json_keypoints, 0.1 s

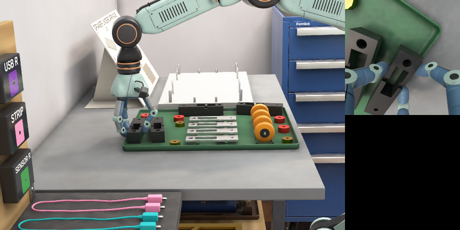R 629 178 792, 1 0 -100, 99 12 1, 41, tips 0 -31 146, 23 15 145, -23 15 145. Base. Camera 243 1546 1238, 19 -94 -28, -98 -19 -4
{"arm": {"points": [627.9, 177.9, 912.3, 598.4, 174.6, 792.1, 659.0, 181.8, 792.5], "thumb": [0.0, -31.0, 146.1], "index": [22.8, 14.9, 145.4], "middle": [-22.9, 15.0, 145.5]}, "base": [0.0, 0.0, 0.000]}

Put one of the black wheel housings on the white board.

{"arm": {"points": [627.9, 177.9, 913.3, 606.2, 175.5, 793.2, 651.2, 180.9, 793.5], "thumb": [0.0, -23.8, 144.2], "index": [19.2, 11.1, 143.7], "middle": [-18.0, 10.9, 143.3]}, "base": [-0.2, 0.1, 0.000]}
